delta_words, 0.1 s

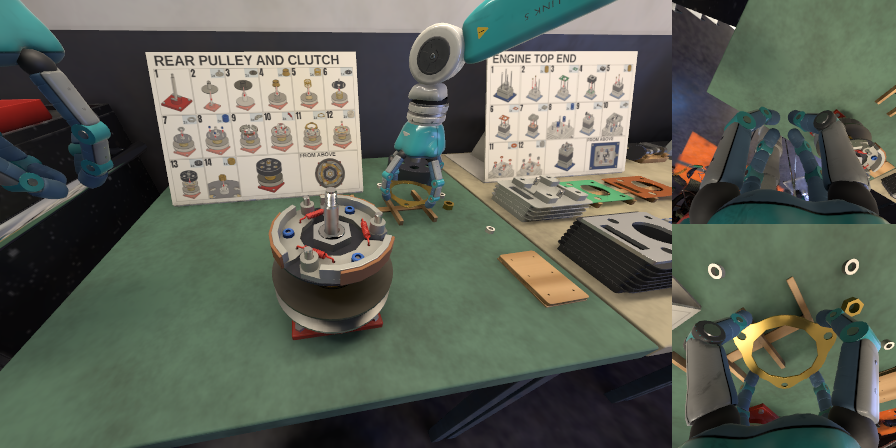R 148 222 397, 1 100 0, 41 -1 -91, 93, tips 0 -52 123, 52 0 123, 0 55 123, -53 0 123. L -226 83 175, 1 100 0, -3 0 100, 18, tips 0 15 123, 15 0 123, 0 -16 124, -15 0 123. Base. Head -9 38. Camera 271, 0 62 79, 100 0 0

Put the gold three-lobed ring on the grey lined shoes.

R left 21 up 34 near 28 tipaway 0 close 15t500504500i494501500m500492500r507501500 L right 0 close 1t500499500i500500501m500500500r500500500 B500500500
